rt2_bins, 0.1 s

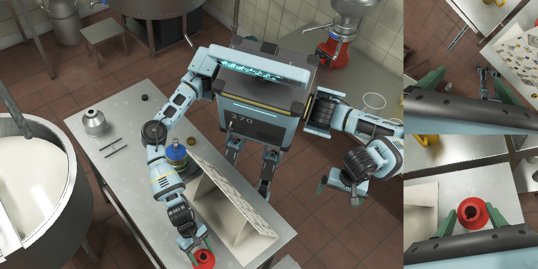R 634 -10 50, 24 53 -81, 91 -42 -1, 66. L 380 360 333, 0 0 -100, 0 -100 0, 110. Base. Camera 1078 152 1411, -57 -22 -79, -38 93 1

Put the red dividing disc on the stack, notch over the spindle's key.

0 128 128 127 128 128 128 101 128 128 128 128 128 128 0 128 128 128
